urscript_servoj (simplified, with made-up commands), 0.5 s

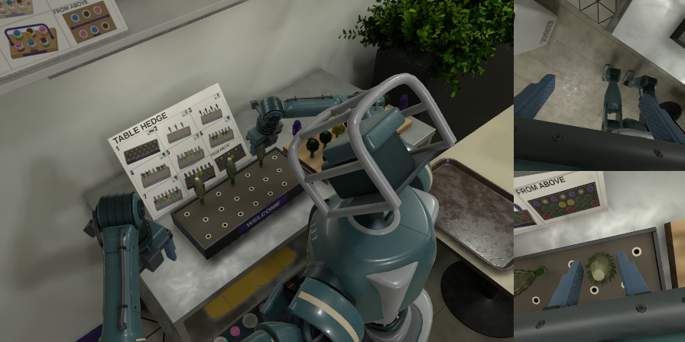R joints 75 61 -69 109 67 -91 62, 500 -310 985, 33 -10 -94, -30 -96 0, 44. L joints 129 63 -93 109 117 -113 51, 361 298 1184, 1 0 -100, 0 -100 0, 110. Torso joints 394. Base. Camera -81 519 1897, 41 -57 -71, -84 -53 -6
right: servoj([1.3045, 1.0583, -1.2019, 1.9011, 1.1773, -1.5810, 1.0827])
right: rq_move(152)
left: servoj([2.2431, 1.1060, -1.6283, 1.9009, 2.0488, -1.9693, 0.8830])
left: rq_move(0)
set_torso([0.394])
set_base([0.000, 0.000, 0.0000])

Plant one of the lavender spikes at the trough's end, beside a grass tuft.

right: servoj([1.3660, 1.0628, -1.1594, 1.9010, 1.2365, -1.6645, 1.0593])
left: servoj([2.2431, 1.1063, -1.6281, 1.9018, 2.0492, -1.9693, 0.8839])
set_base([0.000, 0.000, -0.0002])
